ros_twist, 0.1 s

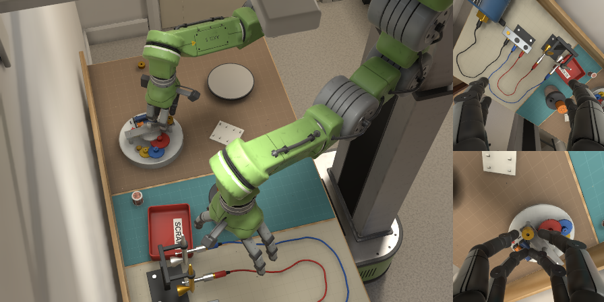R 514 -44 84, 7 -4 -100, 53 85 0, 29, tips 18 -22 146, 18 23 146, -18 5 147, -18 -6 147. L 455 415 271, 0 0 -100, 60 -80 0, 126, tips 18 74 147, 18 -74 147, -18 -74 147, -18 74 147. Base. Camera 616 910 1347, -15 -54 -83, -97 26 1

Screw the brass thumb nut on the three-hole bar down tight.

right_twist: {linear: {x: 0.005, y: 0.034, z: 0.002}, angular: {x: -0.01, y: 0.04, z: 2.14}}
right_gripper: {position: 0.029}
right_thumb: {thumb_x: 0.000, thumb_y: 0.000, thumb_z: 0.000}
right_index: {index_x: 0.000, index_y: 0.000, index_z: 0.000}
right_middle: {middle_x: 0.000, middle_y: 0.000, middle_z: 0.000}
right_ring: {ring_x: 0.000, ring_y: 0.000, ring_z: 0.000}
left_twist: {linear: {x: 0.000, y: 0.000, z: 0.000}, angular: {x: 0.00, y: 0.00, z: 0.00}}
left_gripper: {position: 0.126}
left_thumb: {thumb_x: 0.000, thumb_y: 0.000, thumb_z: 0.000}
left_index: {index_x: 0.000, index_y: 0.000, index_z: 0.000}
left_middle: {middle_x: 0.000, middle_y: 0.000, middle_z: 0.000}
left_ring: {ring_x: 0.000, ring_y: 0.000, ring_z: 0.000}
cmd_vel: {linear: {x: 0.000, y: 0.000}, angular: {z: 0.00}}
